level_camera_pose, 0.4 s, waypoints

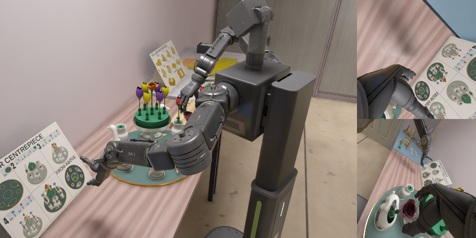R 69 618 1251, 0 100 6, -75 4 -66, 64, tips 13 1 104, 20 77 105, 5 78 105, -8 34 56, -18 33 50. L -304 698 891, -84 22 50, -18 -98 12, 81, tips 13 12 103, 17 -91 104, 4 -92 105, -11 -92 102, -23 -90 84. Base. Camera 864, 1 48 88, 100 -3 0
R517655563500600506425504434064t500500500i500500500m500500500r500500500l500500500 L424675473416522550482402512081t500500500i500500500m500500500r500500500l500500500 B500500500

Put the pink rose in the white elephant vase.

R523655568508599513426514435063i500499500m500499500 Lm500501500
